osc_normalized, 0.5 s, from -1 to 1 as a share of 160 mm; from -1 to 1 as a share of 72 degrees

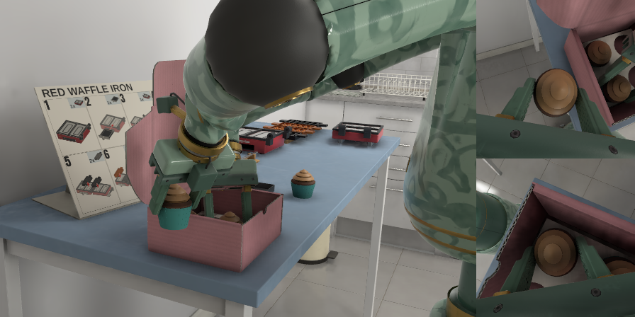R 434 73 53, -30 38 -88, 79 61 -1, 55. L 467 205 133, 48 -26 -84, -52 -86 -3, 55. Base. Camera 65 851 391, 40 -88 -24, -91 -42 3

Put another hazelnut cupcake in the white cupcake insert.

[-0.002, 0.001, -0.062, -0.004, -0.003, -0.005, -0.25, 0.000, 0.000, 0.000, 0.000, 0.000, 0.000, 0.01, 0.000, 0.000, 0.000]
